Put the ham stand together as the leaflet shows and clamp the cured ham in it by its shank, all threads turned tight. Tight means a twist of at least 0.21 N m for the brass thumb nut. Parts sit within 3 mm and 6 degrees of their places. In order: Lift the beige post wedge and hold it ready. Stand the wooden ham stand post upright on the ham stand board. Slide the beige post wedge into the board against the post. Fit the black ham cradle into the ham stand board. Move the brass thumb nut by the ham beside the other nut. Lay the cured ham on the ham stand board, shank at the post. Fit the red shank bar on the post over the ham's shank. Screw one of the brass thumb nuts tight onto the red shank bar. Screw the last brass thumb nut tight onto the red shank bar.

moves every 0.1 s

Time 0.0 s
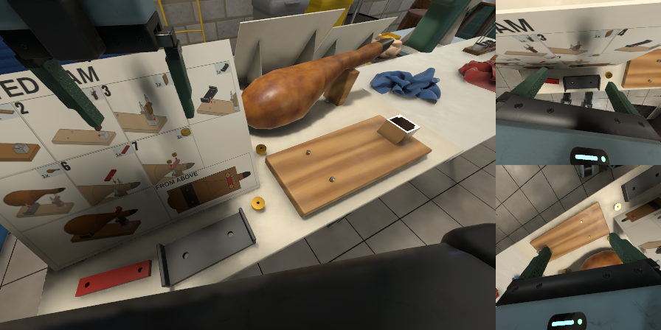C553 R552513294500600500401500484110e613475251 L466536296500600500599500515110e398499265 E491553

hold
L501496502
L503490505501500500500
L504479511502500501500
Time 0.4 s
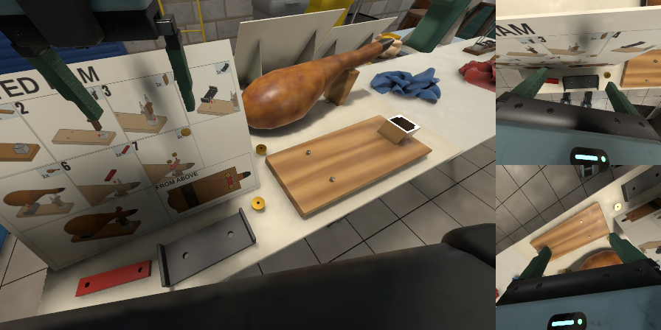C553 R552513294500600500401500484110e613475251 L466534297500600500599500515110e399498265 E491553

L503468519504500502500
L496464530505500503500
L485467538506500503500
L475475545507500503500e510493500
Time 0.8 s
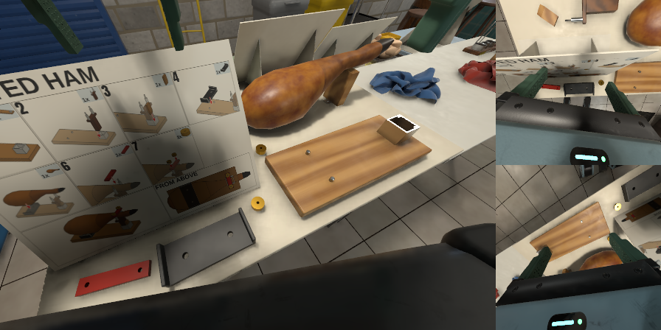C553 R552513294500600501401500484110e613475251 L463518312496600508599503515110e406493267 E491553

L469484549507500503500e508497502
L468489549505500503500e510501506
L472493547504500502500e513502508
L479495538504500502500
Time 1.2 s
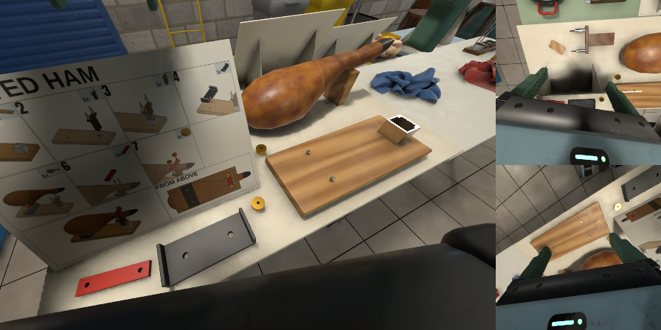C553 R552513294500600501401500484110e613475250 L452514330493599514599505515110e411493269 E491553

L486497526
L493499514502500501500
hold
hold
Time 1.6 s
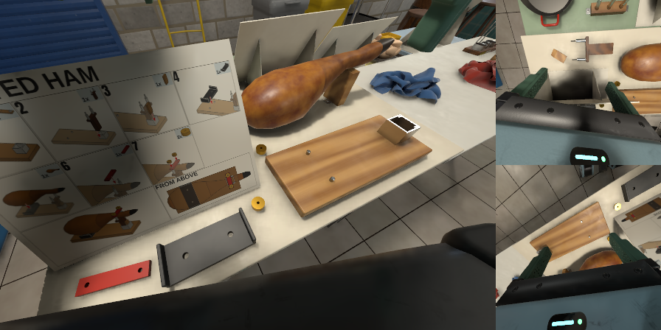C553 R552513294500600501401500484110e613475251 L448513337492598517599506515110e414493271 E491553

L499500500
hold
L500500500 E508500
E527500
E556500
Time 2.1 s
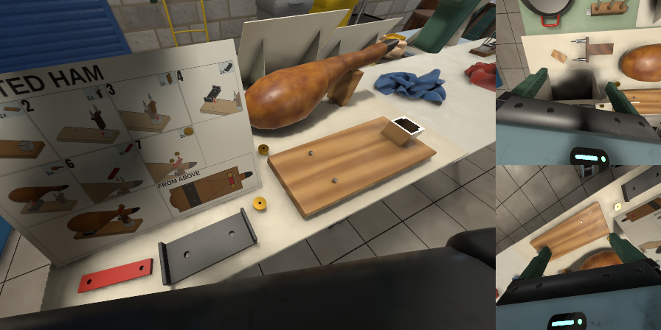C553 R553513294500600500401500485110e614475249 L449513338492598517599506514110e414493272 E492553

E588500
E617500
E639500
E652500
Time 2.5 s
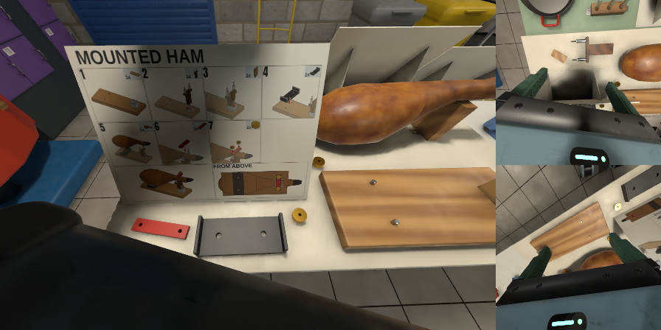C553 R575513264500600500405500531110e609475196 L503513350501598519595506468110e442493306 E519553

E657500
E652500
E637500
E614500
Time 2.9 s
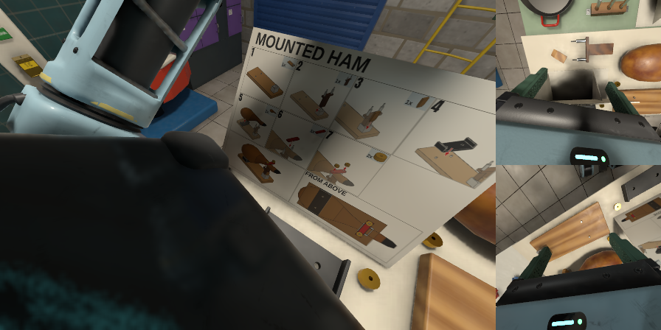C553 R579513211501600500445500583110e564475137 L575513324512598514555506416110e501493327 E557553

E585500
E551500
hold
hold
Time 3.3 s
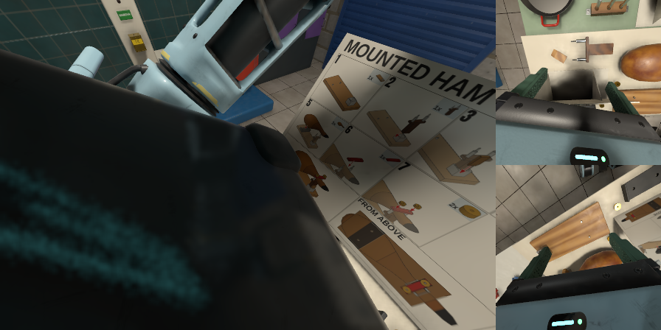C553 R570513189501600500471500596110e534475123 L599513298516598510528506404110e528493323 E574553

hold
hold
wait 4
R500499499500501500500
R501498498501502499500
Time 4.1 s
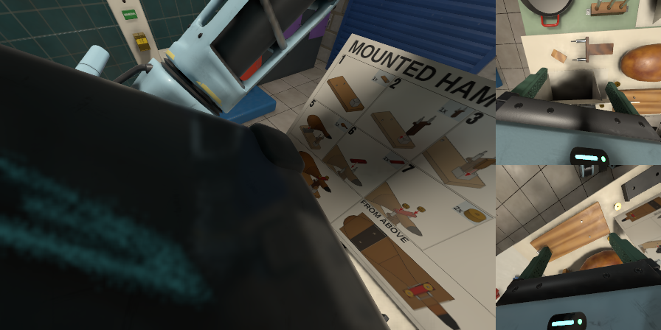C553 R569513188501600500473500596110e533475122 L599513297516598510527506404110e529493323 E575553

R501497496502504499500
R501497495502505498500
R501496494502506498500
R501495492502507498500
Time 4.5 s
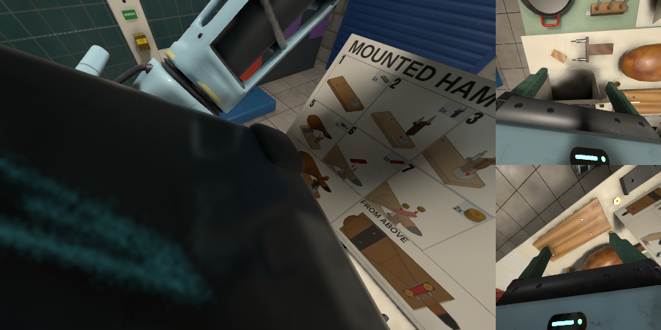C553 R570511186503600503481498598110e531476120 L599513297516598510527506404110e529493323 E575553

R502493491503508498500e489501492
R502492490504509497500e487502491
R501492489505511497500e487504489
R501492487505511497500e488506487
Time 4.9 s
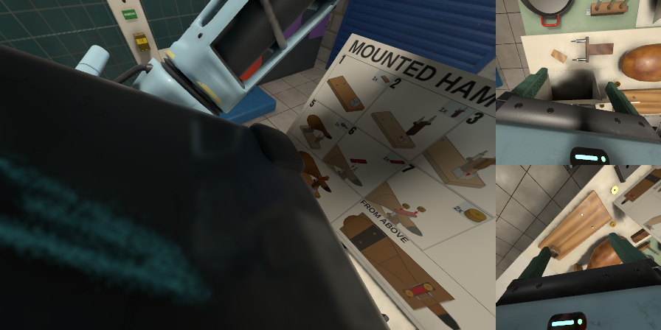C553 R571508181508599509495491600110e526477116 L599513297516598510527506404110e529493323 E575553

R501491486506512497500e487507486
R501491485507513497500e486508486
R501491484508514497500e486510485
R501491484508515497500e486511485
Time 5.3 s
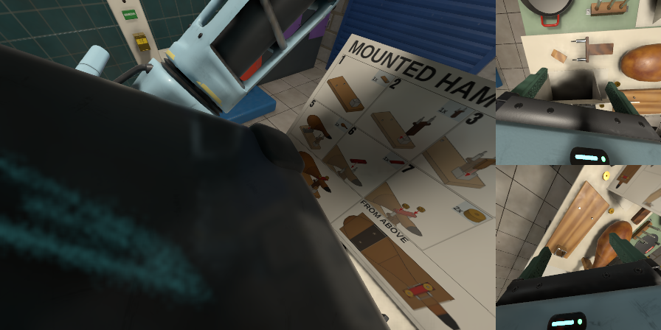C553 R571504175516597518515480597110e521481109 L600513297516598510527506404110e529493323 E575553

R500491483509515497500e486512485
R500491482510515497500e485514484
R500491481511516498500e486516484
R500491482512516498500e487518484
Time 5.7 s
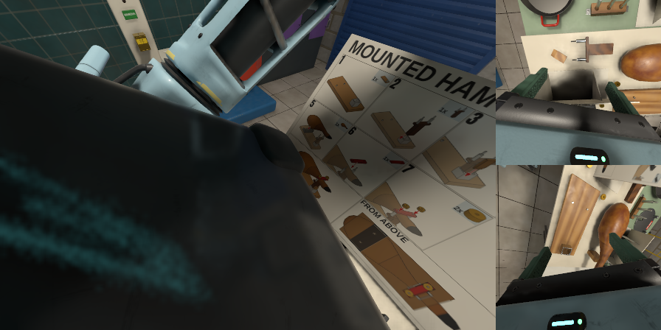C553 R571500167524593528536464586110e514487102 L600513297516598510527506404110e529493323 E575553

R500492482513516499500e488519484
R500493482513516500500e489520484
R500493482514515500500e491522485
R500494483515515500500e492525485
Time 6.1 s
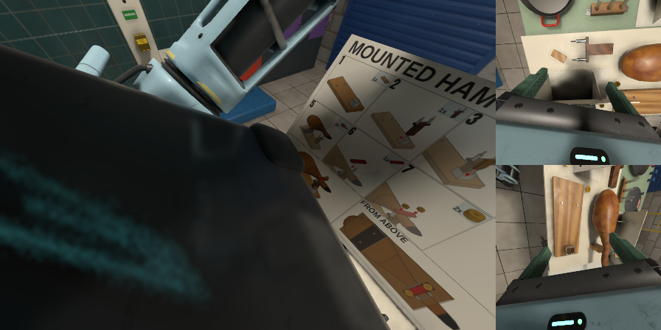C553 R571497159533585541554447566110e510497095 L600513297516598510527506404110e529493323 E575553

R500494484516515501500e494525486
R500495486516514502500e496525487
R500496487517513503500e498527488
R501496489518512504500
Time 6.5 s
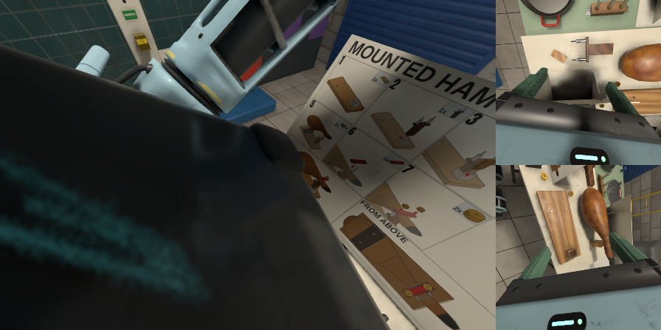C553 R571494152540574554567436537110e508508089 L600513297516598510527506404110e529493323 E575553

R502495491518511504500
R503495493517510505500
R503495496517509506500
R503494499518508506500
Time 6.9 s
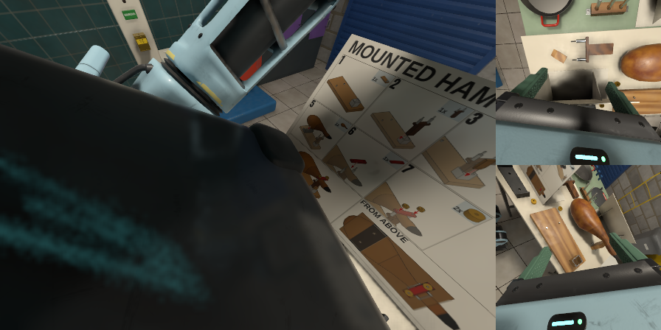C553 R572492150544561566576436509110e511519086 L600513297516598510527506404110e529493323 E575553

R503493501517507506500e515523497
R503493503516505507500e520521499
R503492507516504508500e520519500
R502490510516503508500e520516501
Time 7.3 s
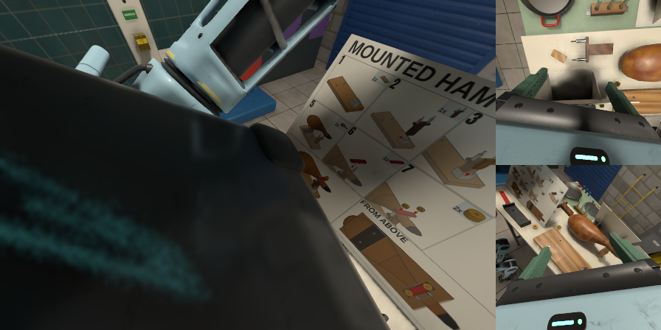C553 R573489152543547577583445487110e519529085 L600513297516598510527506404110e529493323 E575553

R501488512515502509500e522511504
R501487515513501510500
R503491518513502515500e527505507
R507499521512503523500e524502509
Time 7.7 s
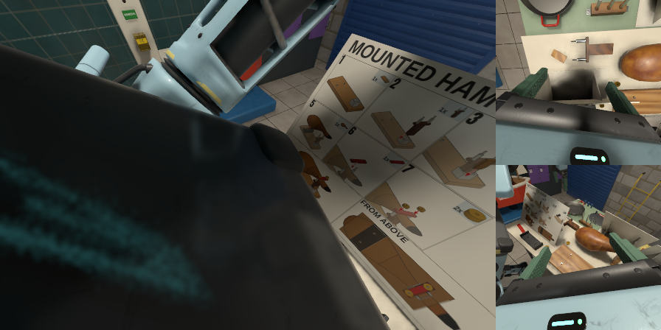C553 R574484157538539584590462477110e530533088 L599513297516598510527506404110e529493323 E575553

R511507521510504529500e522499508 Le500498500
R513513521507505532500e521499510
R512515520506506534500
R511515521504507534500
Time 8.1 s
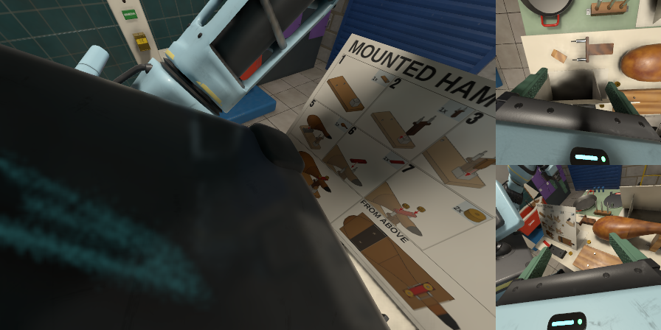C553 R579489166525544586594510468110e539532092 L599513297516598510527506404110e529493323 E575553

R510515522503507533500
R509515522501507532500e518497511
R507515522500508531500
R506514522498509530500
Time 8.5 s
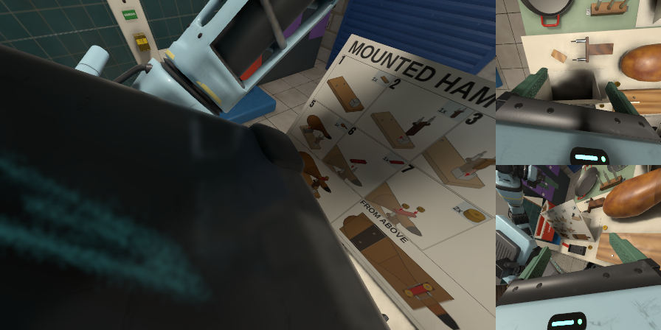C553 R583496177510552585570557457110e548531097 L600513297516598510527506404110e529493323 E575553

R505515522497509530500
R504515522496509529500
R503515521495510528500e514494512
R503514521494510527500e513492512
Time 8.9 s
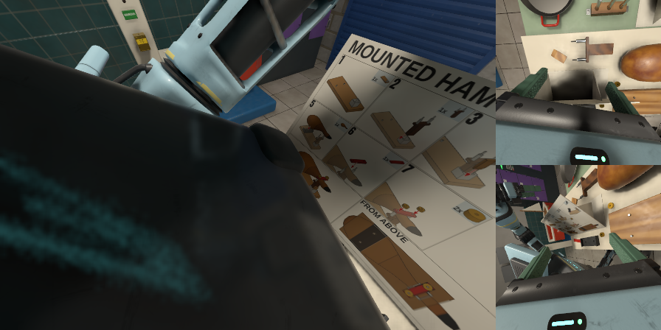C553 R585503187497559581533577445110e556530103 L600513297516598510527506404110e529493323 E575553

R502513520493510526500
R501514520492511524500
R500514519491511523500
R499514518491511522500
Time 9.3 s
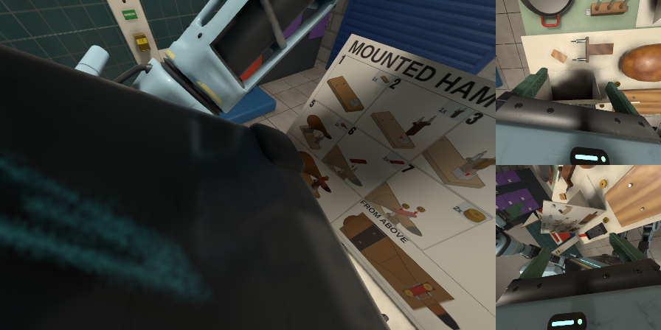C553 R585508195488565575499576435110e562527109 L600513297516598510527506404110e529493323 E575553

R499513517491511520500
R499512516490511519500
R499512515490511518500
R498512514490511517500
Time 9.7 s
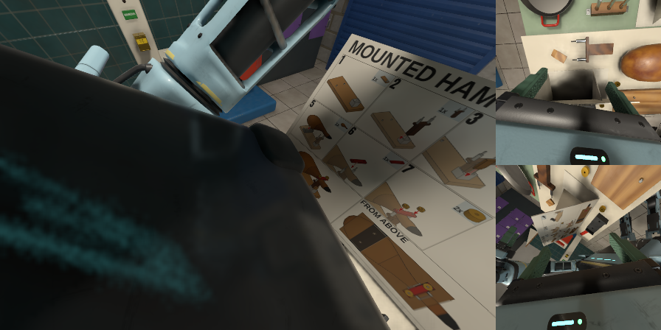C553 R585514203479571567463558427110e567525114 L600513297516598510527506404110e529493323 E575553

R498511513490510515500
R498510512490510514500
R498510511490510513500e505493509
R498510510490510512500e504493508
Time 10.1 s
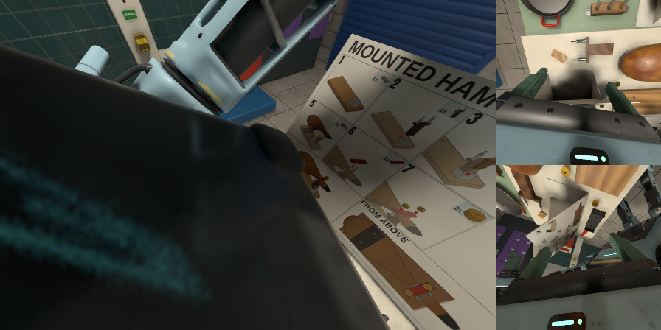C553 R584519208473576560442536427110e570523119 L600513297516598510527506404110e529493323 E575553

R498509509491509510500
R498508509491508509500
R498508508492508508500
R498507507493508507500
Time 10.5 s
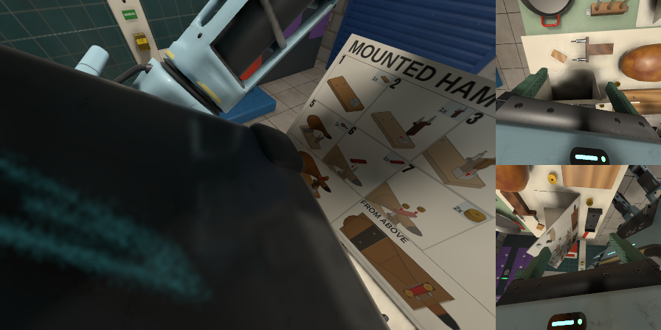C553 R583522211470579554430520431110e572521123 L599513297516598510527506404110e529493323 E575553

R498507506493507507500
R498506505494506506500
R498505504494506505500
R499504503495505504500
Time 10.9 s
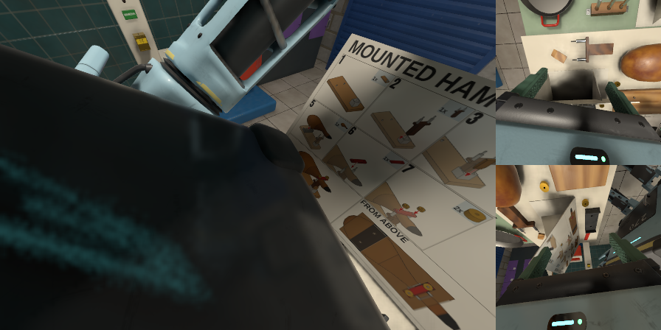C553 R582525214467581549422506438110e573519126 L599513297516598510527506404110e529493323 E575553

R499503503496504503500
R499503503497503502500
R500502502498502502500
R500501501499501501500
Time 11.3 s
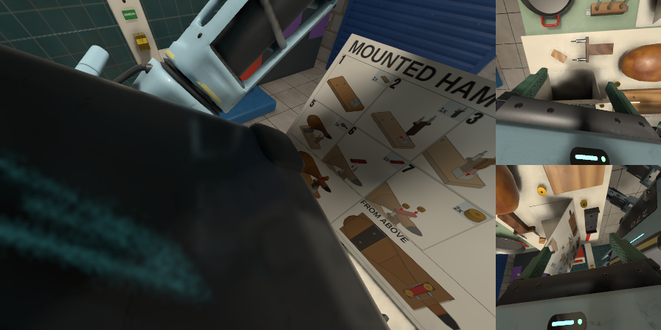C553 R582526215466582547419500441110e574519127 L599513297516598510527506404110e529493323 E575553

hold
hold
E498499
E484497
E456494
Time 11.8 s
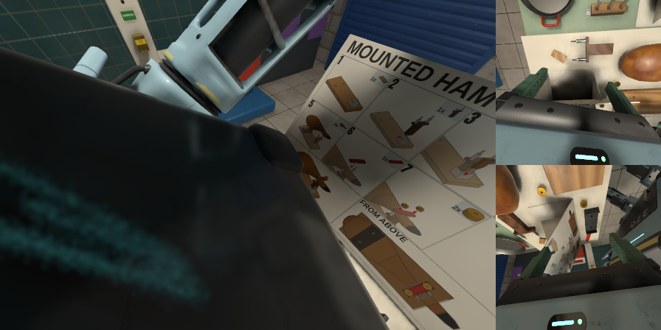C553 R582526216466582546420500440110e575519128 L598513299516598510529506404110e527493323 E574553

E422489
E391485
E369481
E360480
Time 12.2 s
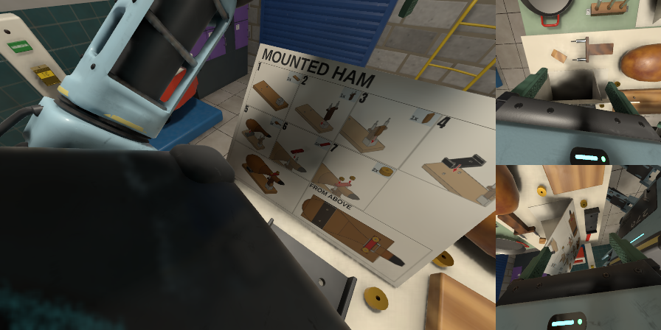C550 R582527249450582529450500413110e610520165 L564514331510598516564506423110e489494325 E550550

E364480
E381483
E410487
E446492
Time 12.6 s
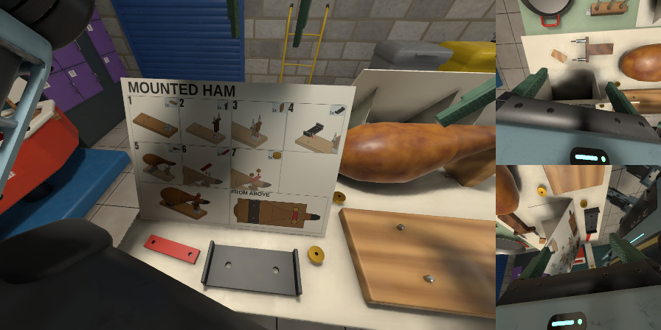C546 R564529284443582502497500400110e628521224 L509515348501598519593506463110e446495307 E522546

hold
hold
hold
hold
hold
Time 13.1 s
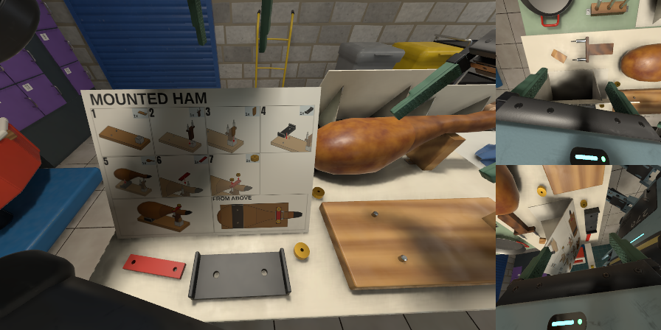C545 R556529292443582494511500401110e628522241 L493516348499598519597506476110e436496299 E514545

hold
B499500500
B491501500
B477503500
B461505500
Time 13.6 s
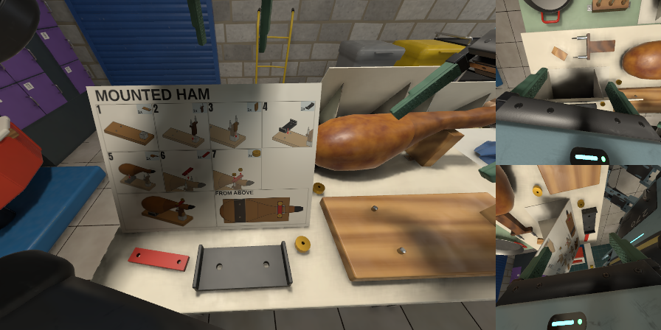C545 R556529292443582494511500401110e628521242 L493516348499598518597506476110e436496300 E514545

B451506500
B448506501
B452506501
B462504500
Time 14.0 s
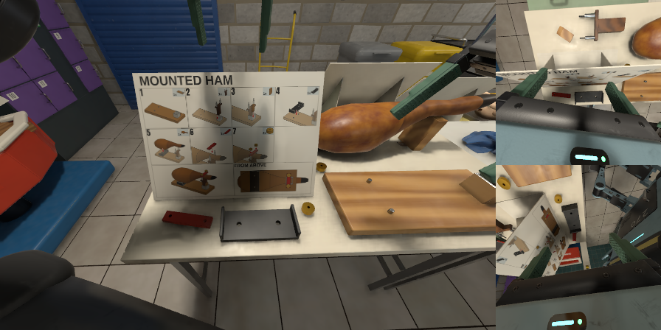C545 R556529292443582494511501401110e629522244 L493516348499598519597506476110e437496302 E514545

B477502500
R501502503499500500500 B493502500
B500504499
B499507498
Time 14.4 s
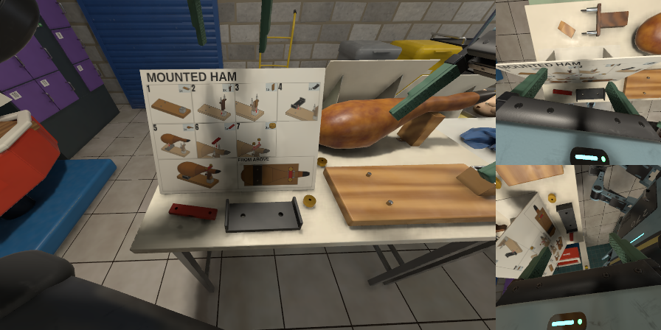C545 R556529292443582494511500401110e627521241 L493516348499598519597506476110e435496298 E514545

B495512498
B491517497
B489521496
B487524495
